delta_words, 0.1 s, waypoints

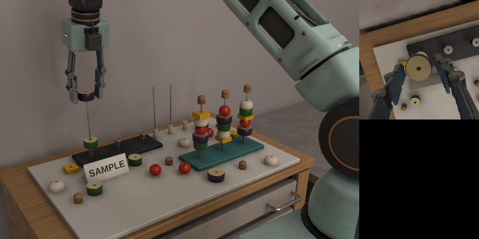R -233 311 954, -11 98 14, 81 0 59, 53. Base. Camera 517, 0 37 93, 100 0 0

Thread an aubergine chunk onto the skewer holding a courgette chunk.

R up 5 tipnear 1 tipright 1 B501501500
